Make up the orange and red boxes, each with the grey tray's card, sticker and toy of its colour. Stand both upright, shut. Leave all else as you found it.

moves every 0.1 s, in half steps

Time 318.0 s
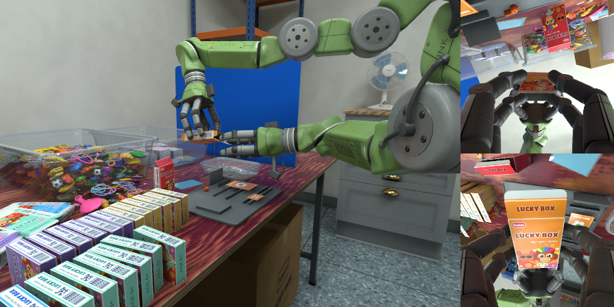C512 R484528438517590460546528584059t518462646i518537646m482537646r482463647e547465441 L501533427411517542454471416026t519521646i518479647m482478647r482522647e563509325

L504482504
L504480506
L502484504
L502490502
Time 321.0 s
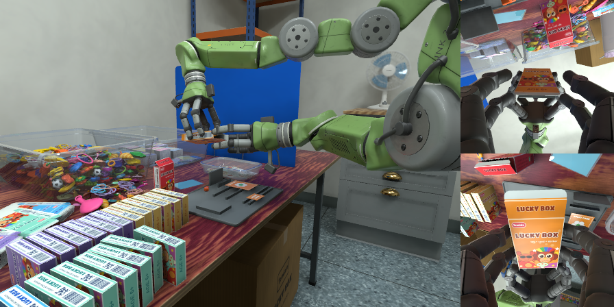C512 R484528438517590460546528584059t518462646i518537646m482537646r482463647e547465441 L499530429411517542454471416067t519541647i518458647m482459647r482542647e563509327

L500498500
hold
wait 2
Lt500494500i500506500m500505500r500495500
Lt500489500i500511500m500511500r500489500
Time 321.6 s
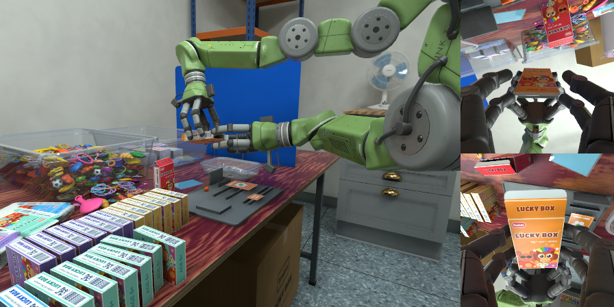C512 R484528438517590460546528584059t518462646i518537646m482537646r482463647e547465441 L498530430411517542454471416062t519539647i518461647m482461647r482540647e564509327

Lt500488500i500512500m500512500r500488500
Lt500488500i500512500m500512500r500488500
Lm500509500r500491500
Lt500499499i500503499m500505498r500496498
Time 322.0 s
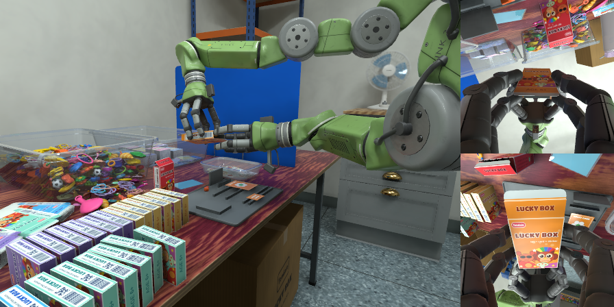C512 R484528439517590460546528584059t518462646i518537646m482537646r482463647e547465441 L499530429411517542454471416036t519525647i518473647m482472647r482530648e564509327

L502500500t500499498i500505498m500507497r500492497
Lt500499499i500505498m500506498r500492497
Lt500494499i500507498m500507498r500491498
Lt500494500i500507499m500506499r500493499
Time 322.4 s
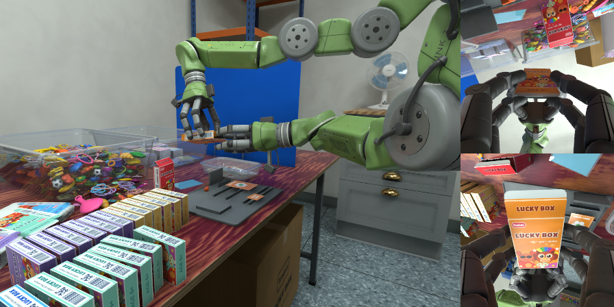C512 R484528438517590460546528584059t518462646i518537646m482537646r482463647e547465441 L499530430411517542454471416027t519523645i518479645m482480644r482521645e564509327

Lt500494499i500507499m500507499r500493499
Lt500500501i500498502m500498502r500501502
Lt500500501i500500501m500500501r500500501
Lt500502502i500496502m500495502r500504502
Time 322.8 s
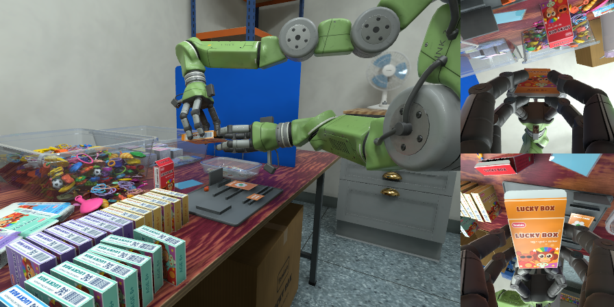C512 R484528438517590460546528584059t518462646i518537646m482537646r482463647e547465441 L499530430411517542454471416023t519520646i518481645m482481645r482519645e564509327

hold
hold
hold
hold
hold
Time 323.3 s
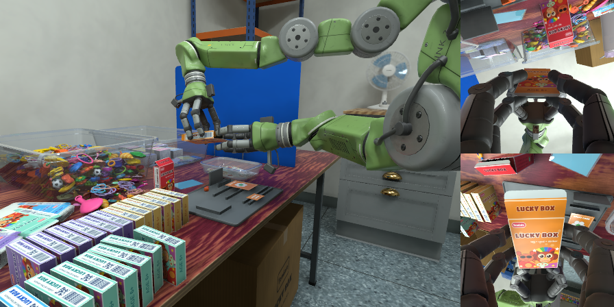C512 R484528438517590460546528584059t518462646i518537646m482537646r482463647e547465441 L499530430411517542454471416026t519521647i518479646m482478646r482521646e564509327

hold
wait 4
L500500500
L500502500
L496502500
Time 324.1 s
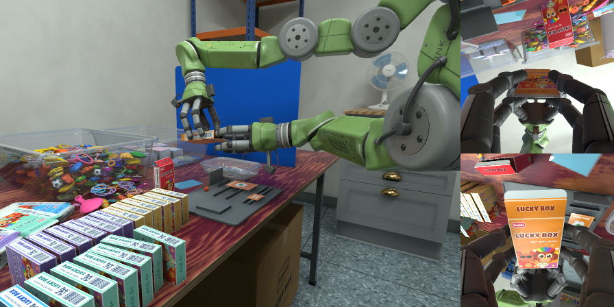C512 R484528438517590460546528584059t518462646i518537646m482537646r482463647e547465441 L498530430411517542454471416026t519521647i518479646m482478646r482521646e564509327

L494502502
hold
hold
L508498496
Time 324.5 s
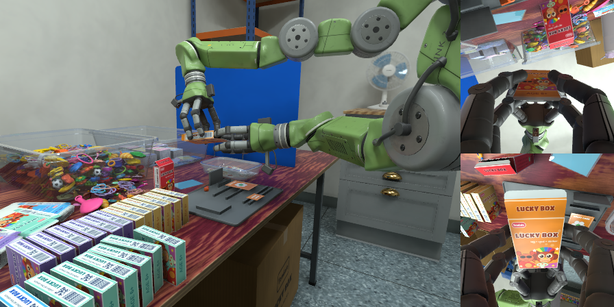C512 R484528439517590460546528584059t518462646i518537646m482537646r482463647e547465441 L497531430411517542454471416026t519521647i518479646m482478646r482521646e564509328

L512494496
L512484498
L508474504
L506466508
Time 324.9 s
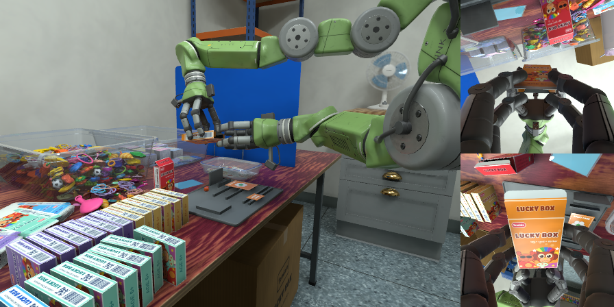C512 R484528438517590460546528584059t518462646i518537646m482537646r482463647e547465441 L499527430411517542454471416026t519521647i518479646m482478646r482521646e563509327

L504464510
L502476508
hold
hold
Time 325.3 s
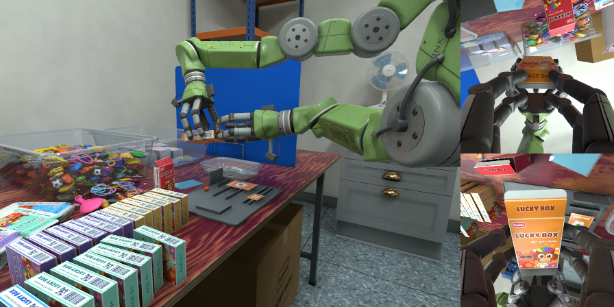C512 R484528439517590460546528584059t518462646i518537646m482537646r482463647e547465441 L499523432411517542454471416026t519521647i518479646m482478646r482521646e563508328

hold
hold
L502492502
L500486504
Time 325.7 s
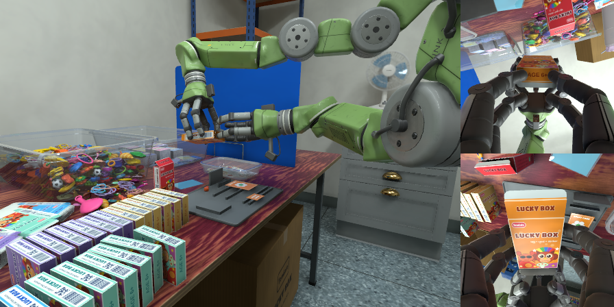C512 R484528438517590460546528584059t518462646i518537646m482537646r482463647e547465441 L499522432411517542454471416026t519521647i518479646m482478646r482521646e563508329

L500482506
L500482506
L498484506
L498486506
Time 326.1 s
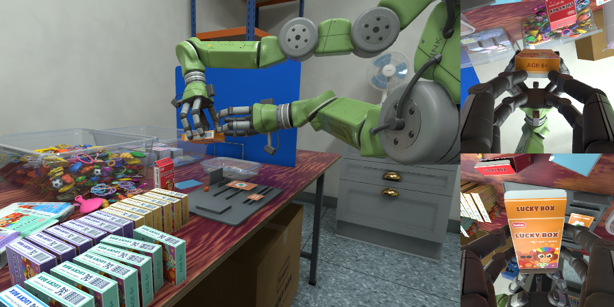C512 R484528438517590460546528584059t518462646i518537646m482537646r482463647e547465441 L499519433411517542454471416026t519521647i518479646m482478646r482521646e563508330

L498488506
L496492504
L494496504
L494498504
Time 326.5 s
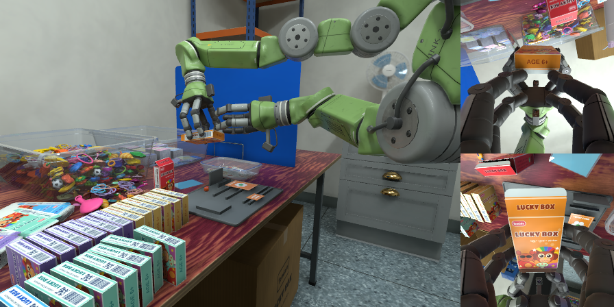C512 R484528439517590460546528584059t518462646i518537646m482537646r482463647e547465441 L498518434411517542454471416026t519521647i518479646m482478646r482521646e563508331

L496498504
L496498502t499501500
hold
L498500500i500499501
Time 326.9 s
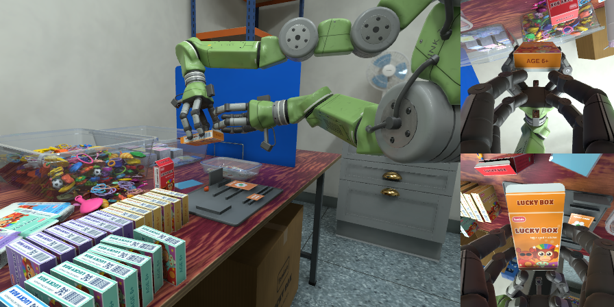C512 R484528439517590460546528584059t518462646i518537646m482537646r482463647e547465441 L497517435411517542454471416027t518522647i518479646m482478646r482521646e563508332

hold
hold
L502500498t501500500
L504500498
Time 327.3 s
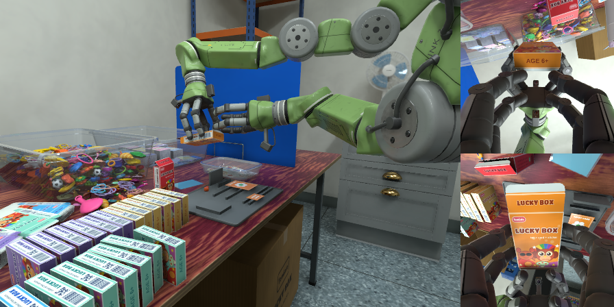C512 R484528438517590460546528584059t518462646i518537646m482537646r482463647e547465441 L497518435411517542454471416027t518522647i518479647m482478646r482521646e563508332

L504500498i500498501
L504500498
L504500498
L504500498i500499500
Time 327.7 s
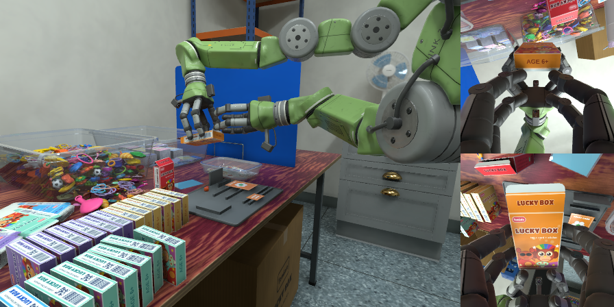C512 R484528438517590460546528584059t518462646i518537646m482537646r482463647e547465441 L497518434411517542454471416028t519522647i518478647m482478646r482521646e563508331

L504500498
L504500498
L504500498
hold
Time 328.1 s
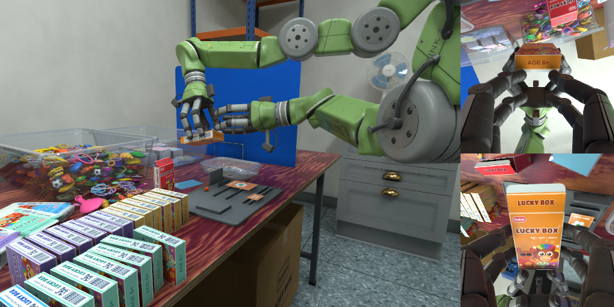C512 R484528438517590460546528584059t518462646i518537646m482537646r482463647e547465441 L498518434411517542454471416028t519522647i518478647m482478646r482521646e563508331

hold
hold
hold
L502498498506500500500i500500499
L502496496510500502500i500501500
